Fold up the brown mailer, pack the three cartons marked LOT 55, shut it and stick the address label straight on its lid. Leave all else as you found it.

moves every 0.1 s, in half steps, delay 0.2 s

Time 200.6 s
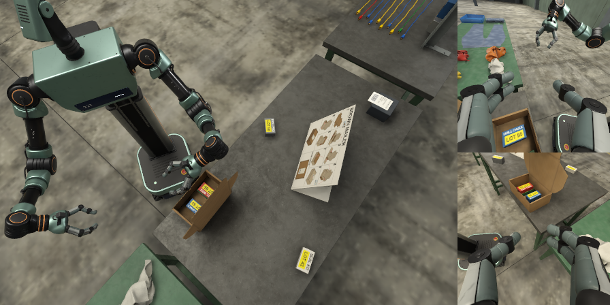C567 R352751288575564517530490405042t500470646i512529647m488529647e284745347 L432730319415534459457500590063t500540645i512461647m488460647e452744407

L498496504498502499500
hold
R501498503
hold
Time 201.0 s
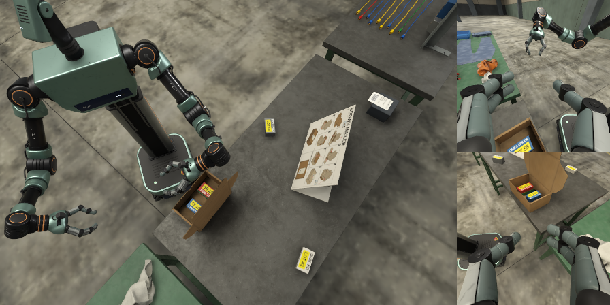C567 R352751288575564517530490405042t500470646i512529647m488529647e283745347 L431727319412531465464504593063t500540645i512461647m488460647e452743405

hold
L499500502
R501498503 L499500502
hold
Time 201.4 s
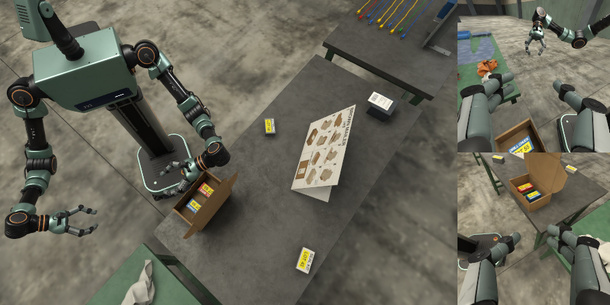C567 R352751288575564518530490405042t500470646i512529647m488529647e284745347 L431727319412531465464504593063t500540645i512461647m488460647e452743405

hold
hold
B502499503
B506497513
B513495527
